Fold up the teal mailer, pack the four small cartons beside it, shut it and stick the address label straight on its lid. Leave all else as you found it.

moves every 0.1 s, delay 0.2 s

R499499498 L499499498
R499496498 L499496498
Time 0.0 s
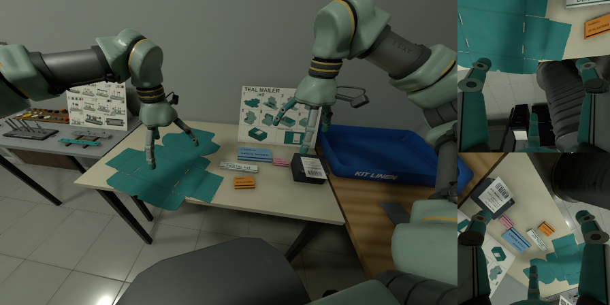C540 R552559344500600500404500474142t500418647i571541647m429541647e609528314 L454572342500600500596500527142t500582647i571459647m429459647e406518291

R499490499e498492502 L499490498e502493502
R499480499e498482501 L500481499e502484502
R499471499e498474501 L500472499e502475501
R499466498e498469501 L500466498e503470501
R500465498e498468501 L499465498e503469501
R500467498e498469501 L499467498e502470501
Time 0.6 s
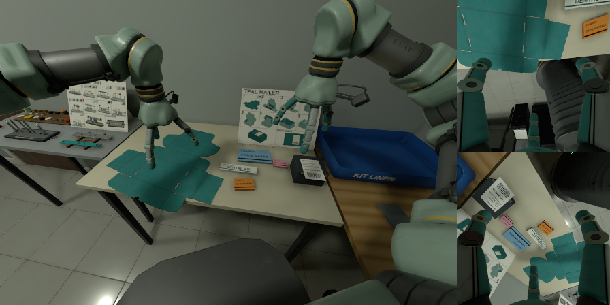C540 R552558344500600500404500473142t500418647i571541647m429541647e609526314 L454571342500600500596500527142t500582647i571459647m429459647e406516291

R499469499e498471502 L499469499e502472502
R499471499e498472502 L499471499e501473502
R499474499e499474502 L499475499e500475503
R499481499e500481502 L499482498e500482503
hold
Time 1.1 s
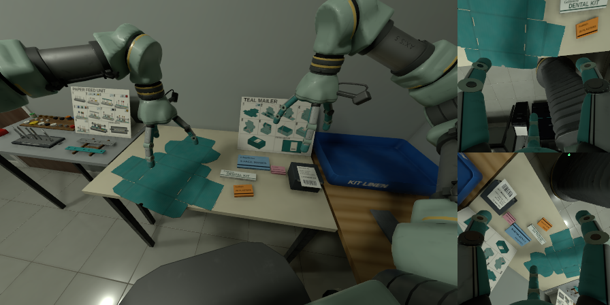C540 R552557344500600500404500474142t500418647i571541647m429541647e609526314 L454570342500600500596500527142t500582647i571459647m429459647e406516291

R499496498
hold
hold
hold
hold
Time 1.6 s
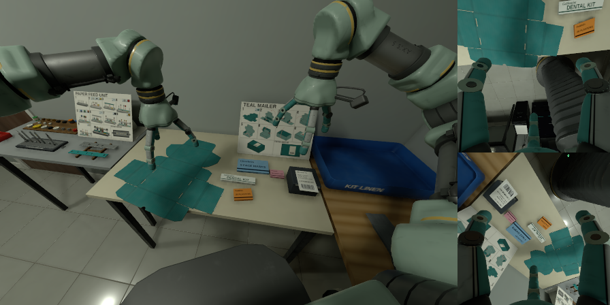C540 R552559344500600500404500474142t500418647i571541647m429541647e609528314 L454572342500600500596500527142t500582647i571459647m429459647e406518291

B501504497
B502512492
L498499499 B503520487
R495497498 B505528482
B507535478
B508542473
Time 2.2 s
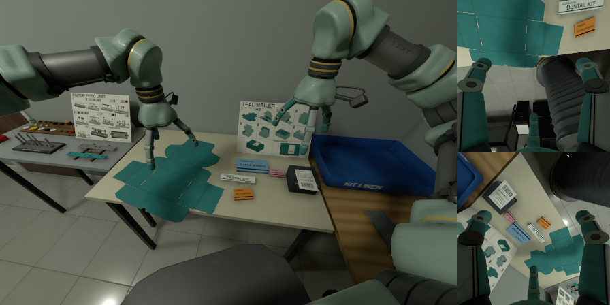C540 R551559344500600500404500473142t500418647i571541647m429541647e606528313 L453572342500600500596501527142t500582647i571459647m429459647e402518291

B509548469
B511553465
B512558461
B513563458
B513566456
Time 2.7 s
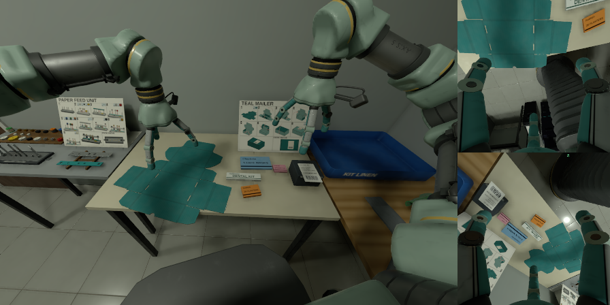C540 R552559344500600500404500473142t500418647i571541647m429541647e606528312 L454572343500600500596500527142t500582647i571459647m429459647e403518292

B514569455
B515571454
B515572453
B515571453
B515570454
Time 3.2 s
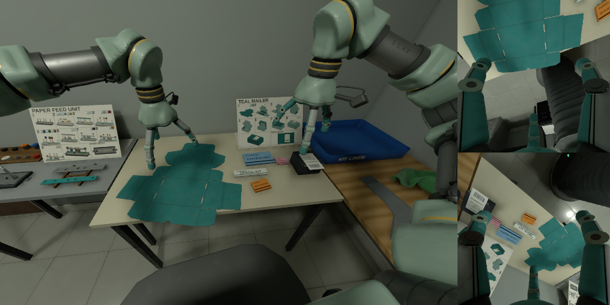C540 R552559344500600500404500473142t500418647i571541647m429541647e607528312 L454572343500600500596500527142t500582647i571459647m429459647e403518293

B514568455
B513566457
B513562459
B512558462
B511553466
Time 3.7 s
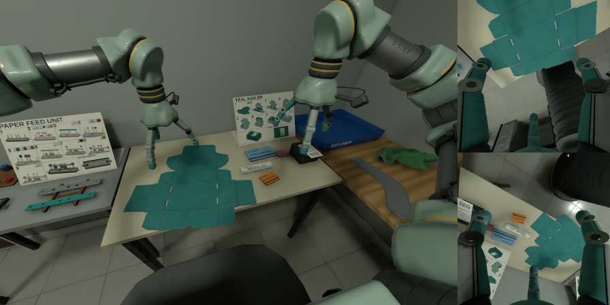C540 R552559344500600500404500474142t500418647i571541647m429541647e608528312 L454572343500600500596500527142t500582647i571459647m429459647e404518293

B509547469
B508540473
B506534478
B505526483
B503519488
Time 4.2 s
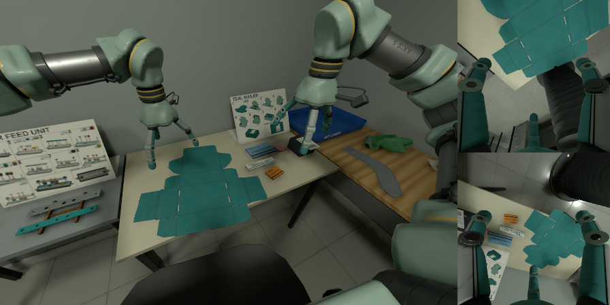C540 R553559344500600500404500474142t500418647i571541647m429541647e609528313 L454572343500600500596500527142t500582647i571459647m429459647e406518292

B502511493
hold
hold
hold
hold
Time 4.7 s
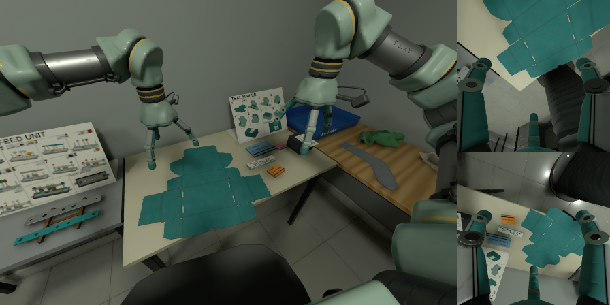C540 R553559344500600500404500474142t500418647i571541647m429541647e610528314 L454572342500600500596500527142t500582647i571459647m429459647e407518291

hold
hold
hold
R499499498500499500500
R499501498499498501500
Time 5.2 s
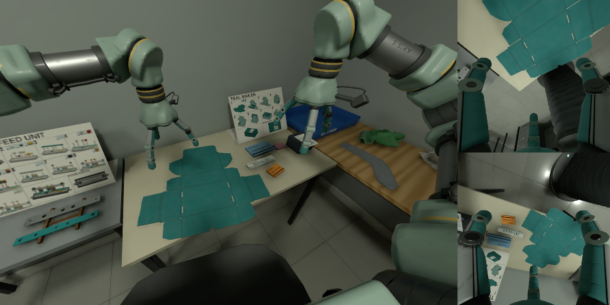C540 R552559344500600500404500473142t500418647i571541647m429541647e609528314 L454572342500600500596500527142t500582647i571459647m429459647e406518291

R497502497499496501500
R495504496498495502500
R493506496497492503500e498504503
R491508495496490504500e498504503
R489510494496488505500e499506503
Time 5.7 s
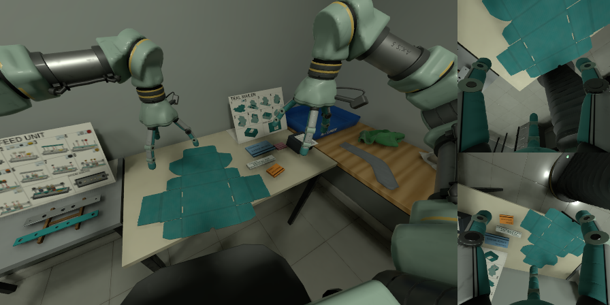C540 R551560343498600498405498470142t500418647i571541647m429541647e609529314 L454572342500600500596500527142t500582647i571459647m429459647e406518291

R487512492495487506500e499506503
R485513491495485508500e499509504
R482514489494483510500e499510504
R479515487493482512500e498511505
R477515485492482514500e498512505
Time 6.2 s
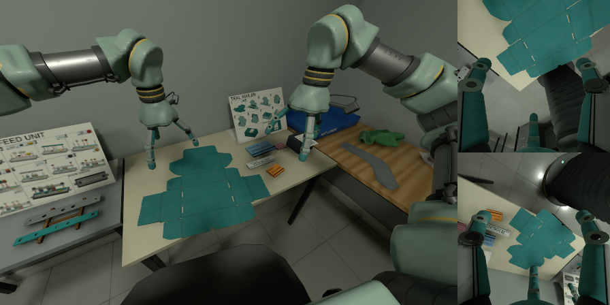C540 R547565341492599491412489454142t500418647i571541647m429541647e609532315 L454572342500600500596500527142t500582647i571459647m429459647e406518291

R474515483491482516500e498512505
R472514481491481518500e500514504
R469513479490482520500e500515504
R467511478490483523500e500517504
R465508476489484525500e500518504
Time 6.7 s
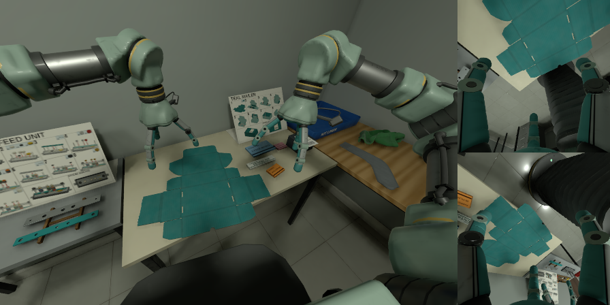C540 R537571335477594476431466436142t500418647i571541647m429541647e610537316 L454572342500600500596500527142t500582647i571459647m429459647e406518291

R463504475489486528500e499518504
R462500476488489530500e500518503
R460495477488492531500e501518502
R460491480487495533500e501520502
R460486483487499533500e502521501
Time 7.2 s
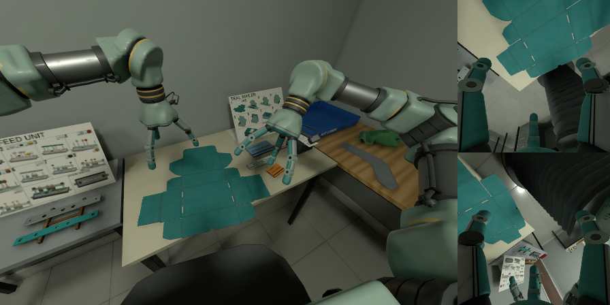C540 R523573325453576455462437432142t500418647i571541647m429541647e610543317 L454572342500600500596500527142t500582647i571459647m429459647e406518291

R461483488486503534500e501522501
R463480495485508533500e503522499
R465479503484512532500e502523499
R467479512483517530500e502522499
R469480522483521527500e501523499
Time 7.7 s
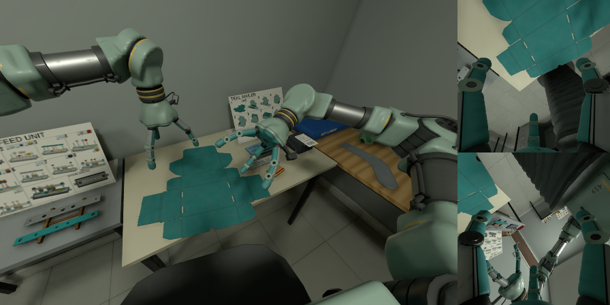C540 R507567319427539445495416447142t500418647i571541647m429541647e611551317 L454572342500600500596500527142t500582647i571459647m429459647e406518291

R472483532483525524500e499521500
R475487542484528520500e499520500
R478493551484531516500e499518500
R481500558485534511500e496516502
R485508562484535506500e496516502
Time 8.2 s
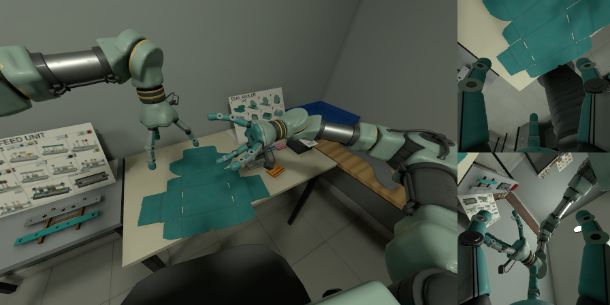C540 R494559331406500466513407466142t500418647i571541647m429541647e611559317 L454572342500600500596500527142t500582647i571459647m429459647e406519291

R490519563484535500500e494516503
R495530561483534495500e494515503
R500541557482532491500e494514503
R504550550481530487500
R506556542481527483500e492509505
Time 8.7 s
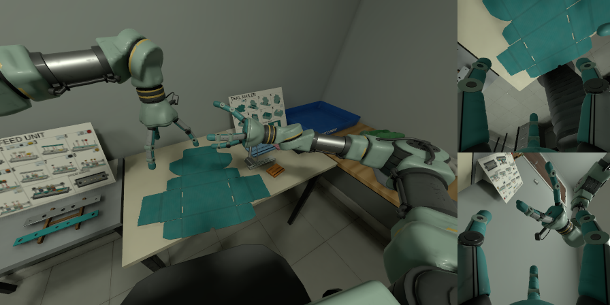C540 R489565357401493512505402482142t500418647i571541647m429541647e610565317 L454572342500600500596500527142t500582647i571459647m429459647e406518291

R508557534482523480500e491508506
R508555526484519477500e488507508
R507551519485515476500e486505510
R507545512486512475500e485502511
R507540506487509475500e484499512
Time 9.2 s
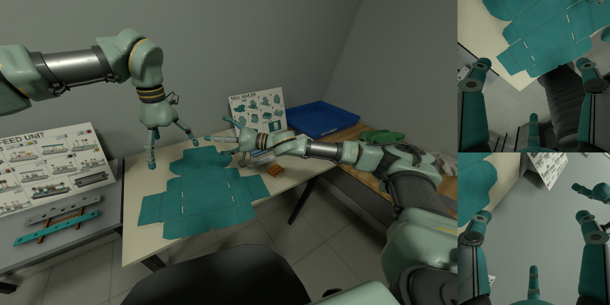C540 R492585373411519541482402505142t500418647i571541647m429541647e608567318 L454572342500600500596500527142t500582647i571459647m429459647e406518291

R507535500488506475500e484497512
R507532495488503475500e483498512
R508529490489500476500e482498512
R508526486489498477500e483498511
R509523483489496477500e483498511
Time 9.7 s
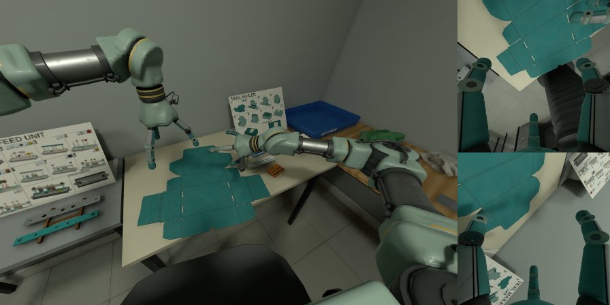C540 R496604376430556544450417527142t500418647i571541647m429541647e601568323 L454572342500600500596500527142t500582647i571459647m429459647e406518291

R509519480489494478500e484498510
R509516479490492479500e483499510
R509513478491491481500e484499509
R509511478491491483500e486499508
R509508478492491484500e487499507
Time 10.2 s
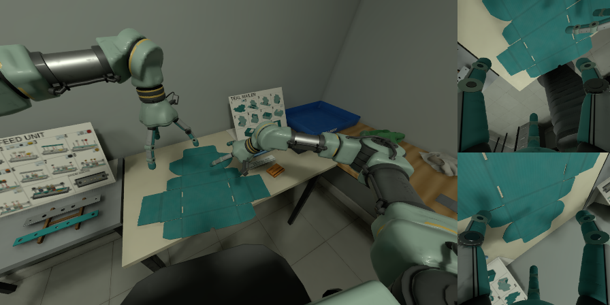C540 R500613370446578532429438533142t500418647i571541647m429541647e597567326 L454572342500600500596500527142t500582647i571459647m429459647e406518291

R509506479493491485500e487499507
R509503481493490486500e489498506
R508502483494490488500e488499506
R507501485494491490500e490499505
R506500486495492491500e492500504
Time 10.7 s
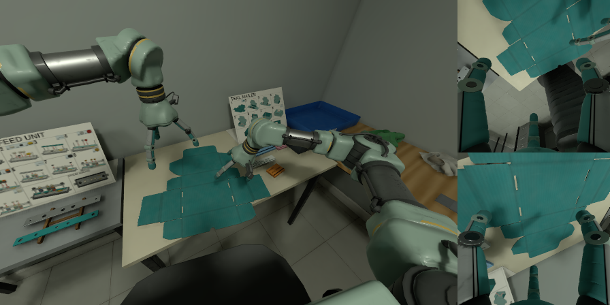C540 R504617361463592515412460527142t500418647i571541647m429541647e592566328 L454572342500600500596500527142t500582647i571459647m429459647e406518291

R505500487496493492500e492500504
R504499489497494494500e494500503
R503499491498495495500e494499503
R503498493498496496500e496500502
hold
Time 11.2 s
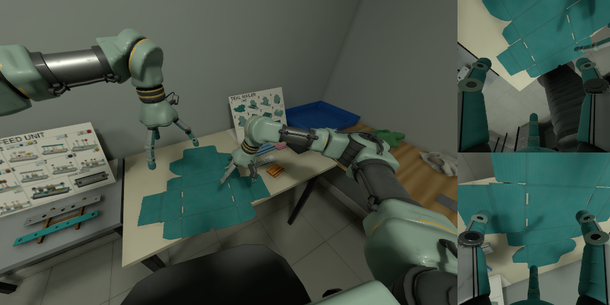C540 R507618356472596507406471520142t500418647i571541647m429541647e590566329 L454572342500600500596500527142t500582647i571459647m429459647e406518291

hold
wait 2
R499499499
hold
Rt500502500i495497501m505497501
Rt500519506i480488506m520488506
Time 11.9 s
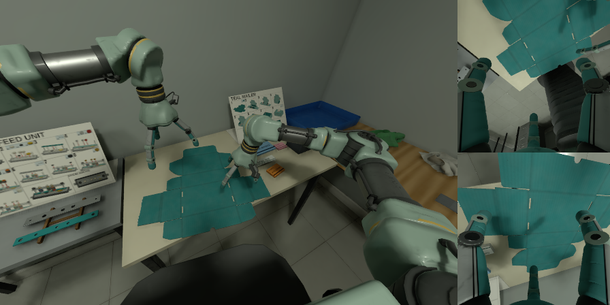C540 R508618355475597505405474518142t500418647i571541647m429541647e590566330 L454572342500600500596500527142t500582647i571459647m429459647e406518291

Rt500531508i478488506m522488506
Rt500529506i478488504m522488504
Ri479488501m521488501
Rt500509500i484490500m516490500
Rt500507498i487492498m513492498
Rt500508497i491495497m509495497
